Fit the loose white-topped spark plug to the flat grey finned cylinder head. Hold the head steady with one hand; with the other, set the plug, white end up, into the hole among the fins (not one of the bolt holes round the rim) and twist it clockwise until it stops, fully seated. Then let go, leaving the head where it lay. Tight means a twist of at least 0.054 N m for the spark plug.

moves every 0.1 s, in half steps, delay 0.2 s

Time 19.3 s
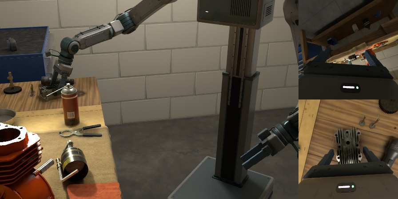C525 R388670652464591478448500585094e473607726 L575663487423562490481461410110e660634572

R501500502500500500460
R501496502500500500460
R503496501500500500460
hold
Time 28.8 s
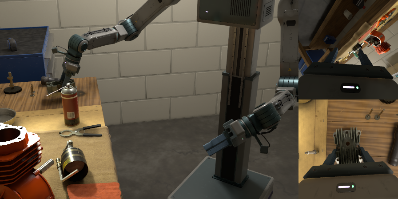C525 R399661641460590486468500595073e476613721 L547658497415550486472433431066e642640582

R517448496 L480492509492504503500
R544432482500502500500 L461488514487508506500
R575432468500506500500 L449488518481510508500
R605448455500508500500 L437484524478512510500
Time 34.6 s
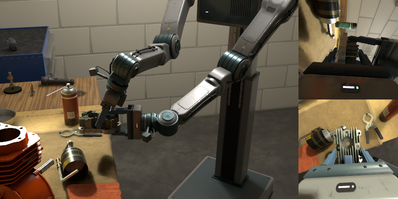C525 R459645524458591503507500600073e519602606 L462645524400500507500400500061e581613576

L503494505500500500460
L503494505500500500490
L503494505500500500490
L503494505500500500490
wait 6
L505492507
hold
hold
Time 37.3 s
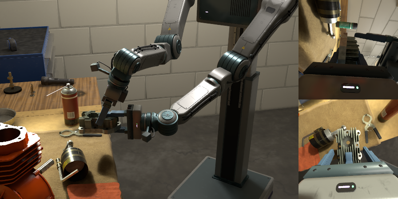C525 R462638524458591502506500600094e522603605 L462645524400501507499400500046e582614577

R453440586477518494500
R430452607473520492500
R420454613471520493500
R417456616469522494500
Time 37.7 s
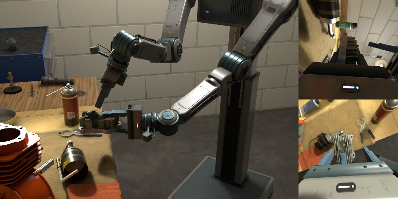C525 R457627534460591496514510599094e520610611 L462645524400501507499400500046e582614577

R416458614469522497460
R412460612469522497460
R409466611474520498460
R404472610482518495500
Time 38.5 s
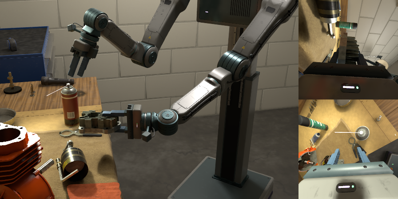C525 R428618569462591482534532588054e492620640 L462645524400501507499400500046e582614577

R393500603514506488500
R395512604514506485500
R406534604516508481500
R423558604516510477500
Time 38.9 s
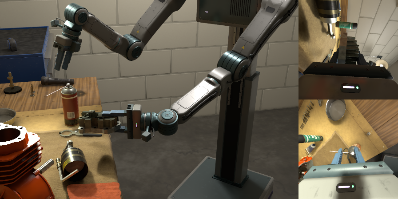C525 R411619585468594489539523589036e477614653 L462645524400501507499400500046e582614577

R454586595512512472500
R488608581510514469500
R519620562504516468500
R541622545503516469500
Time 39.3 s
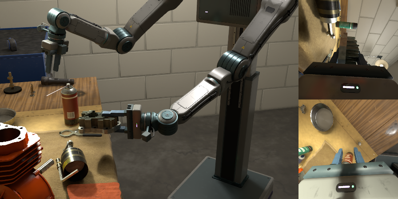C525 R402631600481598498546511588036e470611663 L462645524400501507499400500046e582614577

R549608529502514474500
R545586520501512480500
R535556512501508487500
R522528507
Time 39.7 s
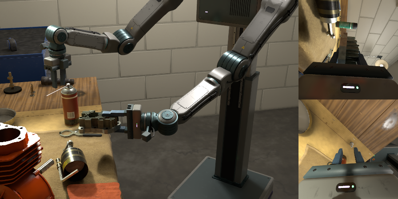C525 R407649606496600500554502584036e472616669 L462645524400501507499400500046e582614577

R512510504
hold
hold
hold
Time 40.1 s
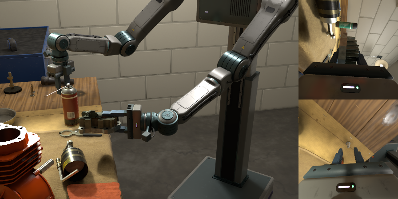C525 R410653606500600500556500583036e473617670 L462645524400501507499400500046e582614577

hold
hold
hold
R504494499
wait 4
R506516501
R507534503
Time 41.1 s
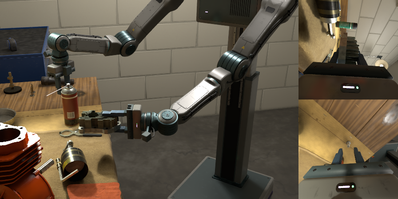C525 R410653606499600500556500583036e473617669 L462645524400501507499400500046e582614577

R507548503501500497500
R504546502
R504542502
R504536502
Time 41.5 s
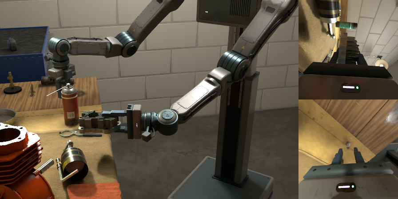C525 R410660606501600500556500583036e475618669 L462645524400501507499400500046e582614577

R504524502
hold
hold
R504498502499500503464
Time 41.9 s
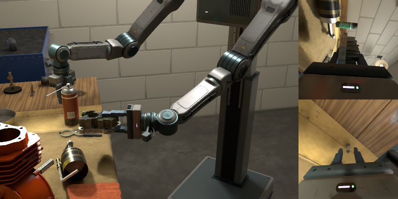C525 R410665606501600500556499583036e476619669 L462645524400501507499400500046e582614577

hold
hold
R503494501500500500500
hold
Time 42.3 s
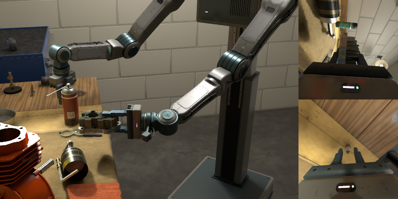C525 R410665606500600500556500583026e476619669 L462645524400501507499400500046e582614577

hold
hold
hold
R504472502
R501446502
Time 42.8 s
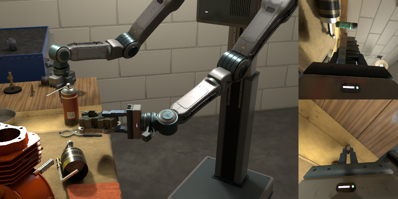C525 R410665606500600500556500583010e476619669 L462645524400501507499400500046e582614577

R491416494499496503500
R476400487498490504500
R456396475498476508500
R437400461496464512500
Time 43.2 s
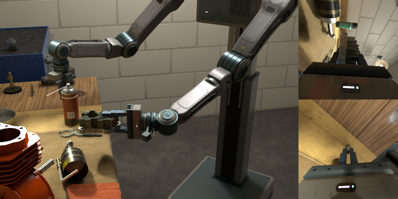C525 R409658606500600500555500584010e473617668 L462645524400501507499400500046e582614577

R428404448496456515500
R431404436494452516500
R454398423495452513500
R482394410495452511500
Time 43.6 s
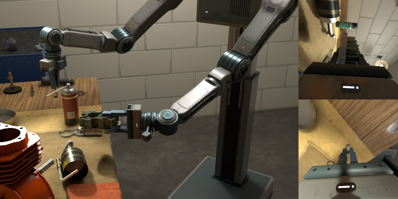C525 R399643600494600498539504592010e468607659 L462645524400501507499400500046e582614577

R512394402497456507500
R538396396499458503500
R555402396502462499500 L507492503
R568408397503466498500
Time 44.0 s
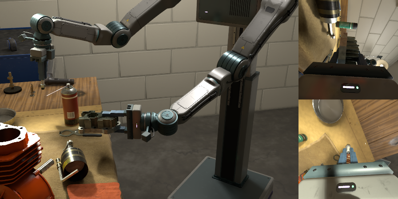C525 R395627586490599494514508599010e467597645 L462645524400501507499400500046e582614577

R578418398503468498500
R585426398503468498500
R594442396503466498500
R601456396503464498500
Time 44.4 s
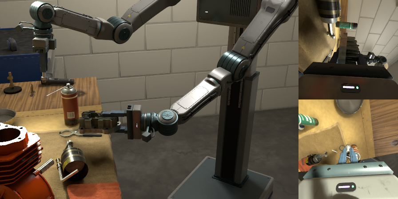C525 R405614569493600494495506600010e471590631 L462645524400501507499400500046e582614577

R608476399503458498500
R612492401503454498500
R614510404505450497500
R614524409505450497500
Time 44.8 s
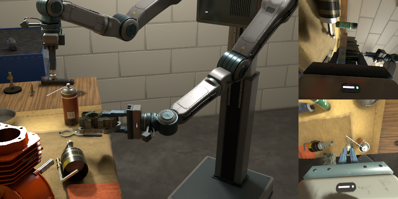C525 R419608552495600494475504597010e479585619 L462645524400501507499400500046e582614577

R615538413505450497500
R614550419504450499500
R610556427504452499500
R601558435504454499500
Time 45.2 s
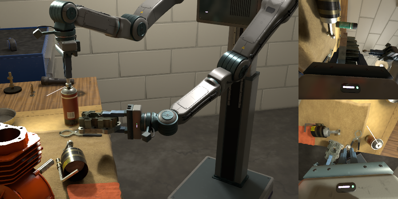C525 R436613537499600497450502587010e489584609 L462645524400501507499400500046e582614577

R584550449504464499500
R563538464502472499500
R540520480
R522508492500492500500
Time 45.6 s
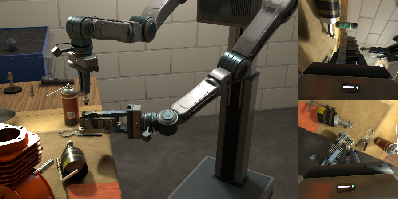C525 R451622527500600499431500573010e498583604 L462645524400501507499400500046e582614577

hold
hold
hold
hold
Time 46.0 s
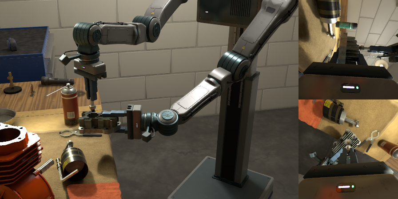C525 R454624525500600499428500569010e499583603 L462645524400501507499400500046e582614577

hold
hold
R505496507
hold
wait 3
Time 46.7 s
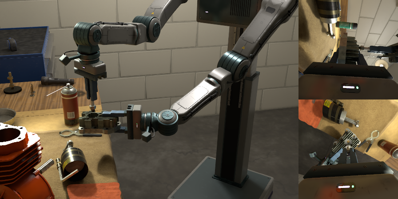C525 R454625525500600500428500569010e499584603 L462645524400501507499400500046e582614577

R502510503
R502526503
R502538503502500499500
R504540502
R503534501
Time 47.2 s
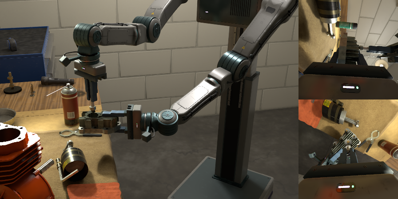C525 R454627525500600500428500569010e499584604 L462645524400501507499400500046e582614577

R504528502
R503520505
R503512505
R503508505
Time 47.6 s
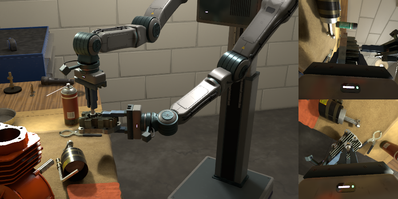C525 R454633524500600501428500569010e499584604 L462645524400501507499400500046e582614577

R505506504
R505506504
R505506504
hold
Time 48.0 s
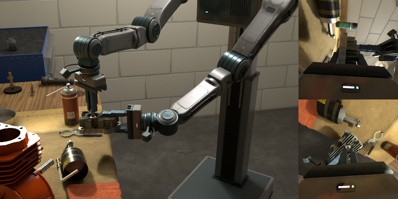C525 R453635525500600500428500569010e499584604 L462645524400501507499400500046e582614577

hold
R503498505
hold
hold
R503498505499546503500
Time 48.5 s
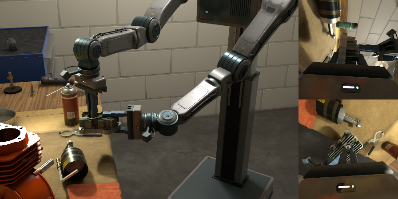C525 R454636524501600500428500569010e499584604 L462645524400501507499400500046e582614577

R505498504499592503500
R505498504499632503500
R505498504500648500500
R505498504500654500500
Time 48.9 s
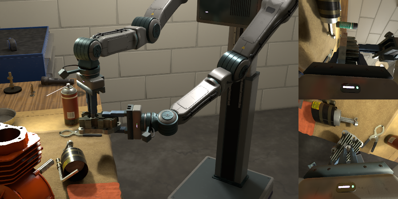C525 R454636524500600500456500590010e499585604 L462645524400501507499400500046e582614577

R505498504500654500500 L505490504499500503500
R505498504501656502500
R505498504501656502500
R505498504500656500500
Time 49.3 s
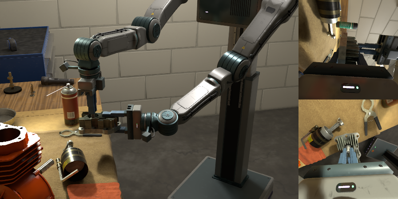C525 R454636524500600500536500593010e499584604 L462645524400501507499400500046e582614577

R503498505498656501500
R503498505498656501500
R503498505500656500500
R503498505500656500500
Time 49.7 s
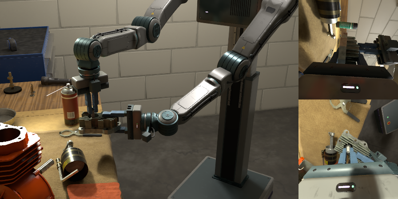C525 R454636524500600500593500536010e499584604 L462645524400501507499400500046e582614577

R503498505500656500500
R503498505501656502500
R503498505501656502500
R503498505501656502500
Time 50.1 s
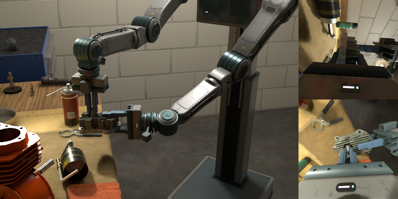C525 R453636524501600500590500456010e499584604 L462645524400501507499400500046e582614577

R503498505499656503500
R503498505499656503500
R505500507499656503500
R506498505500656500500
